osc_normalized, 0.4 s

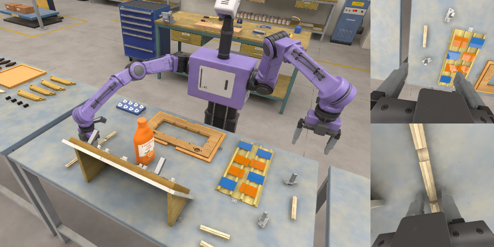R 641 -446 16, 0 0 -100, -10 -99 0, 38. L 481 482 330, 0 0 -100, 0 -100 0, 94. Base. Camera 1219 345 865, -72 -34 -61, -45 89 4

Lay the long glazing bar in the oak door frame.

[0.003, 0.002, -0.002, -0.013, 0.002, 0.000, 1.00, 0.000, 0.000, 0.000, 0.000, 0.000, 0.000, -1.00, 0.000, 0.000, 0.000]
